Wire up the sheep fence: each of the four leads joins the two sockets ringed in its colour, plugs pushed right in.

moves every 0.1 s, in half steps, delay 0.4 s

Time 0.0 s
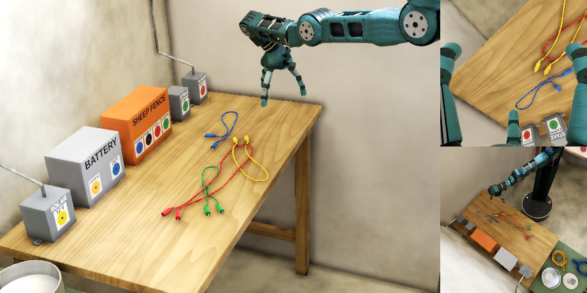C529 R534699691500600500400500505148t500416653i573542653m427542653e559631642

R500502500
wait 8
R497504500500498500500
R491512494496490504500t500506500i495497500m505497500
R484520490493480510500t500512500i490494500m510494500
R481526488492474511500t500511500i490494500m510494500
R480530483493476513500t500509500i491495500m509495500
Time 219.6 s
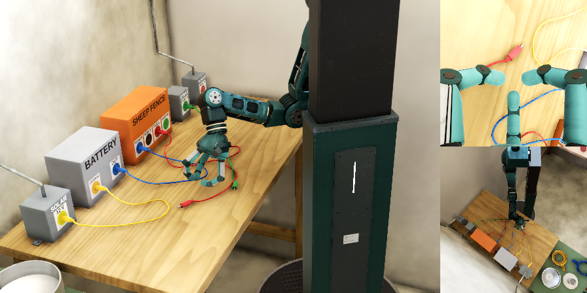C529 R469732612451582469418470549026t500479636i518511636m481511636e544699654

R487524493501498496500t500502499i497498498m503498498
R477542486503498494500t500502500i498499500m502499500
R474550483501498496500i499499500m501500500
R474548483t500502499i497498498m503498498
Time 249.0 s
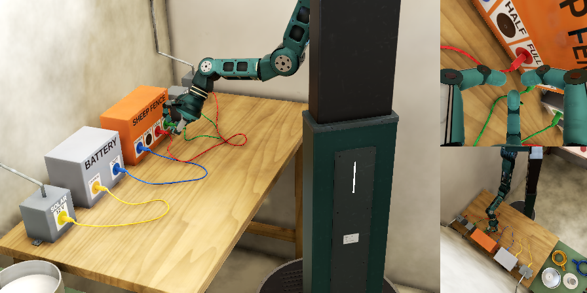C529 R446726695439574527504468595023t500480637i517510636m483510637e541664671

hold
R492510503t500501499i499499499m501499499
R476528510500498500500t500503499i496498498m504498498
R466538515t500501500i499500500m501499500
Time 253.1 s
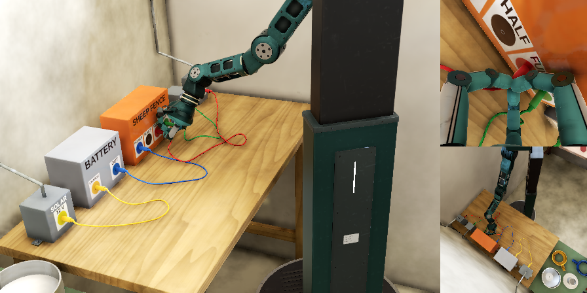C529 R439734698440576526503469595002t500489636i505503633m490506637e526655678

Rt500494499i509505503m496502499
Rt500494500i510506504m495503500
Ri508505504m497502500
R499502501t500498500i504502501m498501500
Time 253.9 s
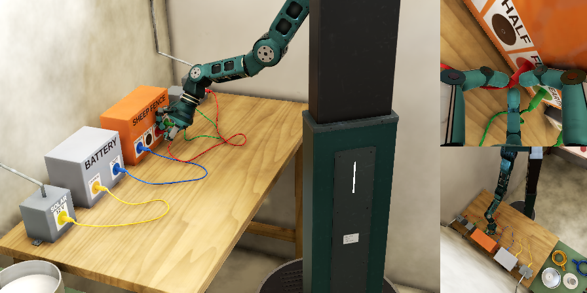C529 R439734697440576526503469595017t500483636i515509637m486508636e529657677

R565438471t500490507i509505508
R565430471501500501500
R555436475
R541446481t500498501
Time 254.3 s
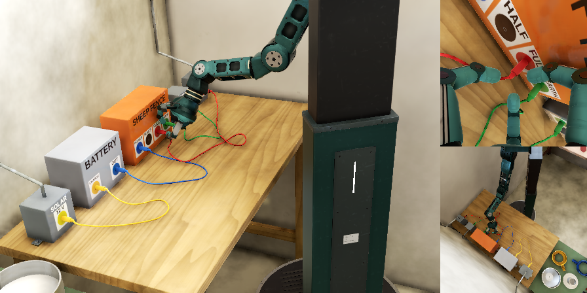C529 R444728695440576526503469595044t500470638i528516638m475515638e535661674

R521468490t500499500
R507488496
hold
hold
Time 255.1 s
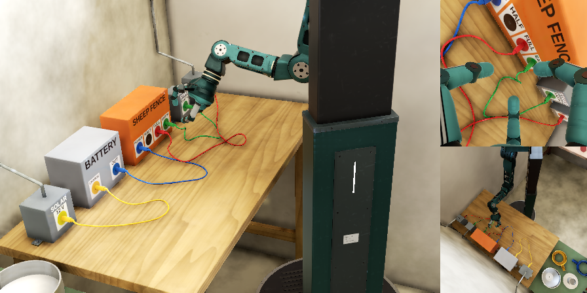C529 R458711689440575526503469595060t500461645i534519645m467519644e554667666

hold
hold
hold
hold
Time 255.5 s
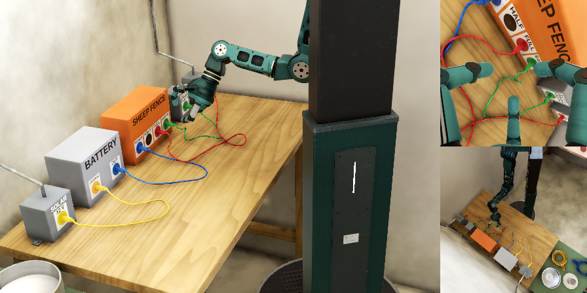C529 R458711689440575526503469595060t500461645i534519645m467519644e554667666

hold
hold
hold
hold
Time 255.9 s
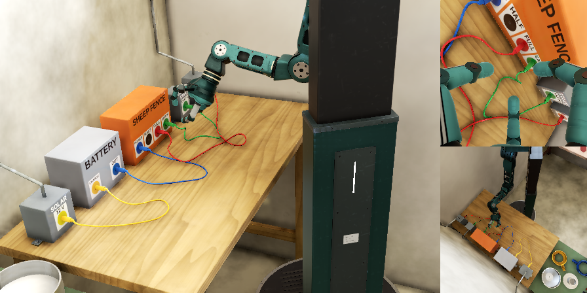C529 R458711689440575526503469595060t500461645i534519645m467519644e554667666

done
